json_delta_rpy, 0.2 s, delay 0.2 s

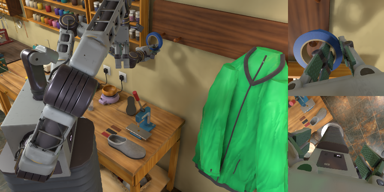R 348 40 1590, 2 -3 -100, -6 -100 3, 112. L 567 556 1414, 70 72 -4, 24 -29 -93, 25. Camera 323 -795 2002, 11 81 -57, 99 -12 2

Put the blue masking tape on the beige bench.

{"right": {"position": {"x": -2.8, "y": 18.6, "z": -44.5}, "rotation": {"roll": -1.2, "pitch": -0.8, "yaw": -2.5}}, "left": {"position": {"x": -22.5, "y": 1.1, "z": -36.1}, "rotation": {"roll": -7.2, "pitch": 3.5, "yaw": 2.4}, "grip": 0.00}}
